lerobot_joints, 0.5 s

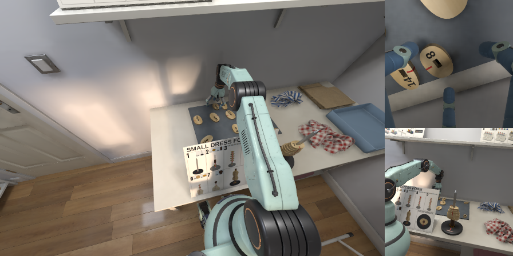R joints 11 64 43 6 67 -52, 661 -112 59, 0 7 -100, 77 63 4, 84, tips 0 -50 146, 43 25 146, -43 25 146. Torso joints 285. Base. Camera 42 194 725, 55 -13 -82, -22 -97 0
{"j1.pos": 10.7, "j2.pos": 63.8, "j3.pos": 43.2, "j4.pos": 5.5, "j5.pos": 66.8, "j6.pos": -52.0, "grip.pos": 59, "thumb_x.pos": 0.0, "thumb_y.pos": -50.3, "thumb_z.pos": 146.2, "index_x.pos": 43.1, "index_y.pos": 24.6, "index_z.pos": 146.4, "middle_x.pos": -43.0, "middle_y.pos": 25.1, "middle_z.pos": 146.4, "t1.pos": 285.0, "forward.pos": 0.0, "left.pos": 0.0, "turn_left.pos": 0.0}

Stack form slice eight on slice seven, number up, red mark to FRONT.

{"j1.pos": 10.3, "j2.pos": 65.2, "j3.pos": 41.2, "j4.pos": 5.2, "j5.pos": 67.4, "j6.pos": -51.6, "grip.pos": 59, "thumb_x.pos": 0.0, "thumb_y.pos": -50.5, "thumb_z.pos": 146.2, "index_x.pos": 42.9, "index_y.pos": 25.1, "index_z.pos": 146.4, "middle_x.pos": -43.2, "middle_y.pos": 25.0, "middle_z.pos": 146.4, "t1.pos": 285.1, "forward.pos": 0.0, "left.pos": -0.2, "turn_left.pos": 0.0}
